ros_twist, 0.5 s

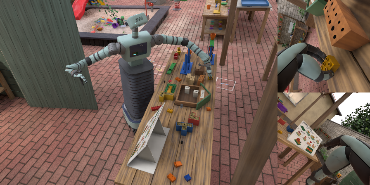R 298 -598 1004, 57 23 -79, 73 29 61, 81, tips 13 -10 103, 18 89 104, 3 90 105. L 472 634 778, 13 28 -95, -91 41 0, 26, tips 13 -21 104, 20 -59 105, 5 -60 105. Base. Camera 1854 -663 1946, -76 27 -59, 39 92 -7

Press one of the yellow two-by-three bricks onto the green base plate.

right_twist: {linear: {x: 0.000, y: 0.000, z: 0.000}, angular: {x: 0.00, y: 0.00, z: 0.00}}
right_gripper: {position: 0.081}
right_thumb: {thumb_x: 0.000, thumb_y: 0.000, thumb_z: 0.000}
right_index: {index_x: 0.000, index_y: 0.000, index_z: 0.000}
right_middle: {middle_x: 0.000, middle_y: 0.000, middle_z: 0.000}
left_twist: {linear: {x: 0.003, y: -0.017, z: 0.211}, angular: {x: 0.00, y: 0.00, z: 0.16}}
left_gripper: {position: 0.011}
left_thumb: {thumb_x: 0.000, thumb_y: 0.000, thumb_z: 0.000}
left_index: {index_x: 0.000, index_y: 0.002, index_z: -0.001}
left_middle: {middle_x: 0.000, middle_y: 0.000, middle_z: 0.000}
cmd_vel: {linear: {x: 0.000, y: 0.000}, angular: {z: 0.000}}
